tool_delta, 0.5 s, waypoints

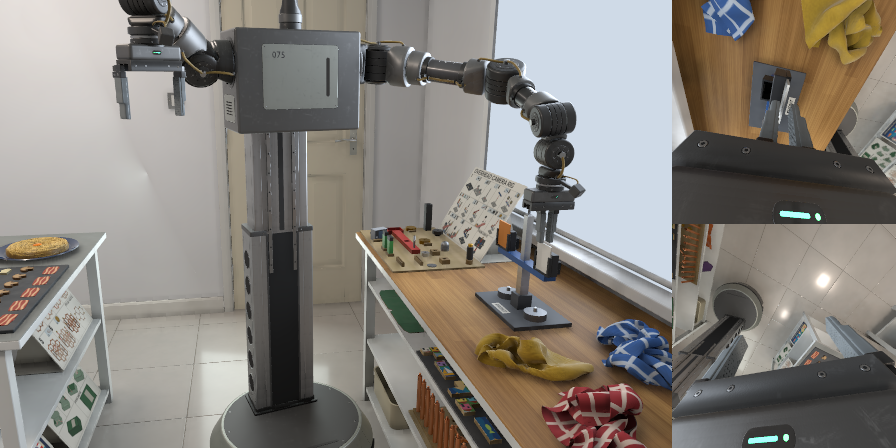R -349 71 1094, 0 100 0, -62 0 -79, 110. L 514 386 1321, 0 100 0, -99 0 -17, 14. Base. Camera 629, 0 26 97, 100 0 0

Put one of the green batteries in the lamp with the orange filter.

R500500500 L354583504499500497500 B500500500
